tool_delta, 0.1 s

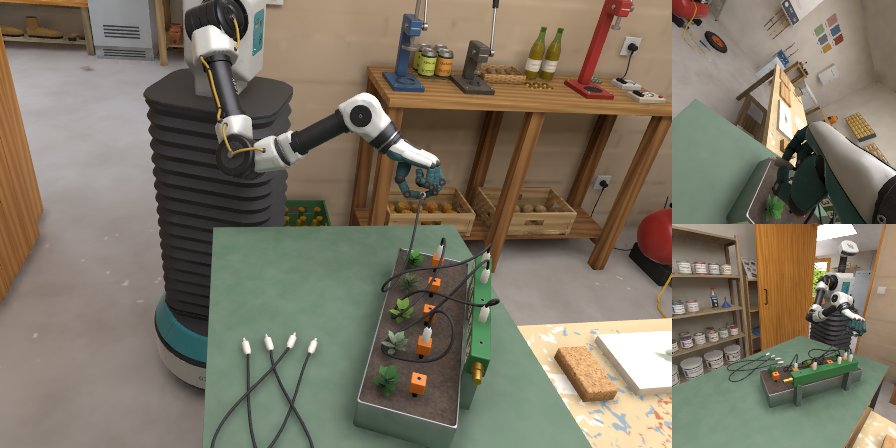R 236 542 960, 22 93 -31, 97 -24 -3, 1, tips 18 35 106, 19 57 107, 7 45 63, -10 43 56, -22 42 50. Base. Camera 701, 5 54 84, 100 -9 0

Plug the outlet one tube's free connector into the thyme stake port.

R473491502496489476499t502513493i503488493m500500499r500500500l501499501 B500500500
